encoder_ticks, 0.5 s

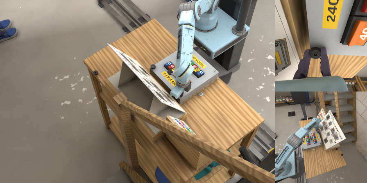R joints -26 51 24 59 -45 87 -84, 583 389 83, 1 0 -100, -96 -28 -1, 25. Torso joints 451. Base. Camera 1253 1090 1613, -27 -47 -84, -81 59 -6
1753,2625,2321,2722,1538,3039,1091,25,451,0,0,2048

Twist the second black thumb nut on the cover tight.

1684,2632,2187,2678,1646,3042,1725,0,451,0,0,2048
